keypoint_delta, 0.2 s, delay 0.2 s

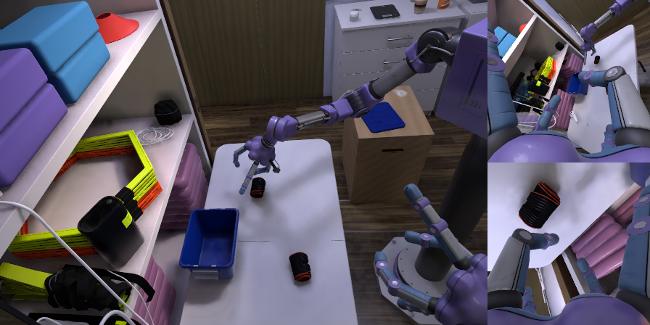R -138 996 990, -57 81 10, -80 -58 15, 59, tips 0 -40 179, 144 0 160, 0 39 179, -146 0 158. L 210 586 325, -53 23 82, 85 8 53, 59, tips 0 40 179, 146 0 157, 0 -39 179, -146 0 158. Camera 1140, -10 69 71, 99 15 0

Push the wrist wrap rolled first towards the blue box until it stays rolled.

R532446496530508495513518497t500500500i503500498m500501500r500500500 L500500500504500502496500498t500500500i500500500m500499500r501500501
